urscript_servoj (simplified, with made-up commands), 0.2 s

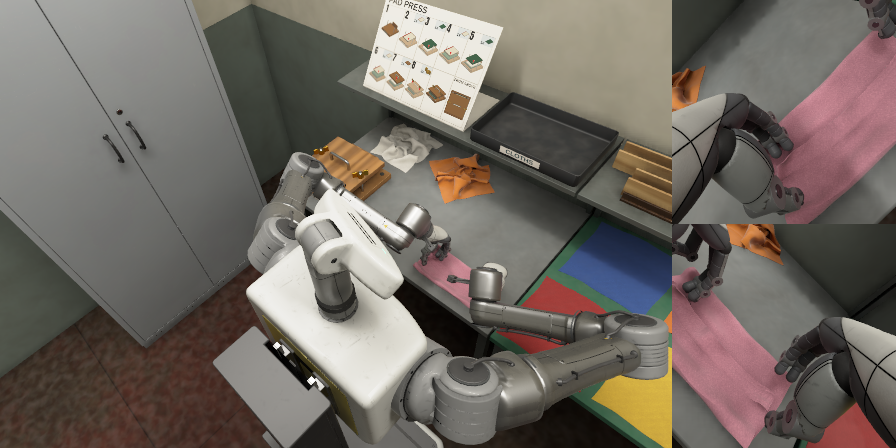R joints 66 38 -105 117 15 -68 104, 538 -26 841, 0 0 -100, 97 26 0, 43, tips 14 21 134, 26 80 136, 7 81 135, -11 44 71. L joints 51 53 -87 115 32 -61 78, 546 171 812, -23 4 -97, -95 21 23, 44, tips 14 -20 134, 26 -80 136, 7 -81 135, -11 -44 71. Torso joints 787. Base. Camera -159 -349 2050, 37 53 -76, 71 -69 -14
right: servoj([1.1537, 0.6672, -1.8248, 2.0347, 0.2588, -1.1858, 1.8213])
right: rq_move(149)
right: set_thumb([0.014, 0.021, 0.134])
right: set_index([0.026, 0.080, 0.136])
right: set_middle([0.007, 0.081, 0.135])
right: set_ring([-0.011, 0.044, 0.071])
left: servoj([0.8954, 0.9319, -1.5113, 2.0128, 0.5512, -1.0667, 1.3544])
left: rq_move(147)
left: set_thumb([0.014, -0.020, 0.134])
left: set_index([0.026, -0.080, 0.136])
left: set_middle([0.007, -0.081, 0.135])
left: set_ring([-0.011, -0.044, 0.071])
set_torso([0.787])
set_base([0.000, 0.000, 0.0000])

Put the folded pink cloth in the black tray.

right: servoj([1.1536, 0.6671, -1.8247, 2.0336, 0.2591, -1.1847, 1.8209])
right: set_thumb([0.013, 0.021, 0.134])
right: set_middle([0.007, 0.081, 0.134])
right: set_ring([-0.011, 0.044, 0.072])
left: servoj([0.8882, 0.9340, -1.5122, 2.0235, 0.5391, -1.0731, 1.3614])
left: rq_move(146)
left: set_thumb([0.013, -0.020, 0.134])
set_base([0.000, 0.000, 0.0001])
